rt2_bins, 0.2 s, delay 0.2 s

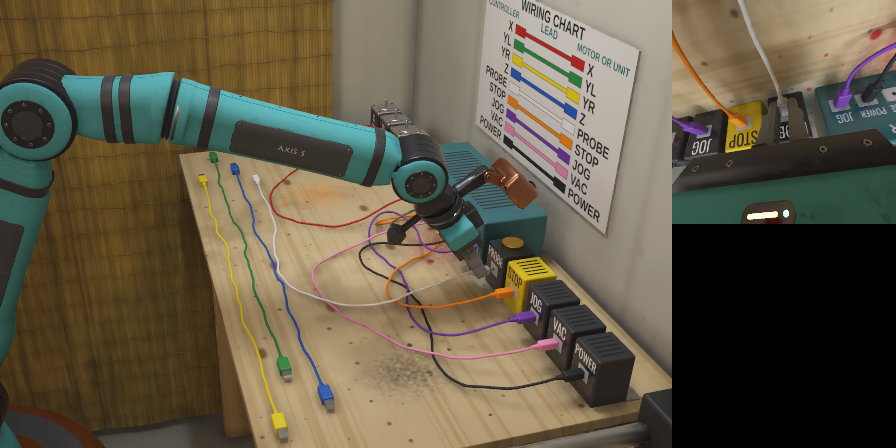R 939 -57 890, 51 6 -86, -10 99 0, 12. Camera 518 -1138 1587, 15 87 -48, 99 -17 0

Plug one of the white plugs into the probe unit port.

0 131 128 128 128 128 128 255
